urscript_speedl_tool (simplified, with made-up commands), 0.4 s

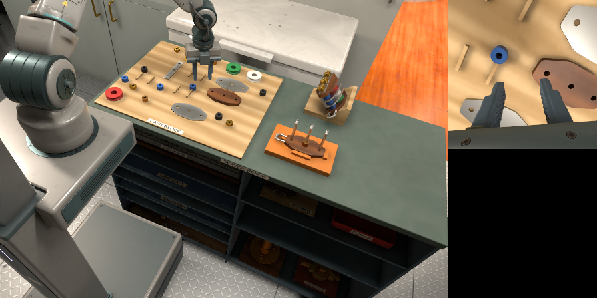R -23 699 927, 1 100 -1, 98 -1 18, 40. Base. Camera 1585, 6 76 65, 100 -7 0

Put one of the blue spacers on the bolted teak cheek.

speedl(in_tool([0.062, -0.061, 0.063, 0.00, -0.01, 0.17]), a=5)
rq_move(163)
set_base([0.000, 0.000, 0.000])
